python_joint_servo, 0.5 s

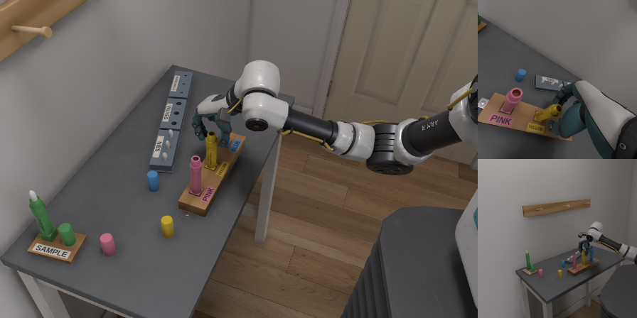R joints 10 31 108 12 -83 34, 477 -418 120, 0 -1 -100, 89 -46 0, 36, tips 15 21 124, 23 72 125, 7 72 125, -10 40 66, -21 39 59. Torso joints 343. Base. Camera 377 353 833, 3 -71 -71, -99 -10 5
arm.servo_j([0.183, 0.548, 1.881, 0.209, -1.452, 0.594])
arm.gripper.move(0.036)
arm.move_thumb(0.015, 0.021, 0.124)
arm.move_index(0.023, 0.072, 0.125)
arm.move_middle(0.007, 0.072, 0.125)
arm.move_ring(-0.010, 0.040, 0.066)
arm.move_little(-0.021, 0.039, 0.059)
torso.move(0.343)
base.move(0.000, 0.000, 0.000)

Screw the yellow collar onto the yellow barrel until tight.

arm.servo_j([0.138, 0.860, 1.820, 0.952, -1.185, -0.096])
arm.move_thumb(0.015, 0.020, 0.124)
arm.move_index(0.023, 0.073, 0.126)
